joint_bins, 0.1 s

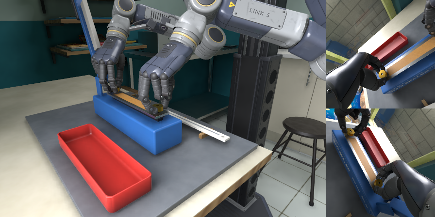R joints -58 40 74 99 -11 -85 -54, 504 -100 115, 0 -2 -100, 85 53 -2, 17, tips 16 30 124, 24 61 125, 6 62 125, -10 43 56, -22 41 51. L joints 40 40 -79 102 16 -80 46, 501 101 114, -1 -2 -100, -100 4 1, 17, tips 14 -31 124, 24 -63 125, 6 -62 125, -10 -42 56, -22 -42 51. Torso joints 715. Base. Camera 773 451 286, -59 -72 -38, -77 64 -1

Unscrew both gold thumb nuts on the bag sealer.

131 129 126 127 128 125 124 5 128 128 128 128 128 128 128 128 128 128 128 128 128 128 128 127 128 129 128 127 126 130 5 128 128 128 128 128 128 128 128 128 128 128 128 128 128 128 128 128 128 128
